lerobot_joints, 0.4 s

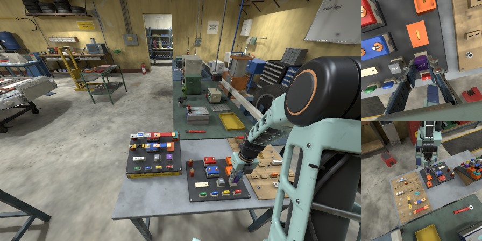R joints -11 25 -8 124 7 31 -28, 422 24 62, 0 0 -100, 43 -90 0, 27. Torso joints 399. Base. Camera 1 168 691, 75 30 -59, 37 -93 0
{"j1.pos": -10.8, "j2.pos": 25.5, "j3.pos": -8.3, "j4.pos": 123.9, "j5.pos": 6.8, "j6.pos": 31.1, "j7.pos": -28.1, "grip.pos": 19, "t1.pos": 398.8, "forward.pos": 0.0, "left.pos": 0.0, "turn_left.pos": 0.0}

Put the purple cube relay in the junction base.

{"j1.pos": -10.6, "j2.pos": 26.0, "j3.pos": -8.1, "j4.pos": 123.9, "j5.pos": 7.0, "j6.pos": 30.5, "j7.pos": -28.2, "grip.pos": 1, "t1.pos": 398.8, "forward.pos": 0.0, "left.pos": 0.0, "turn_left.pos": 0.0}
